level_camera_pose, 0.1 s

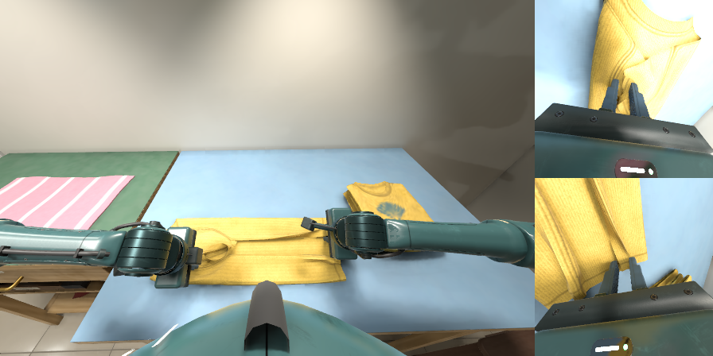R 171 466 293, 0 85 53, -1 -53 85, 20. L -184 463 215, 0 93 36, -2 -36 93, 20. Base. Head 0 41. Camera 625, 0 66 75, 100 0 0
R543617323500585553499447585020 L454616304500593536498464593020 B500500500 E500500

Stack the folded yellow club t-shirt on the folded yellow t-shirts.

R543617321500591541499459591020 L454616301500596526498474596020
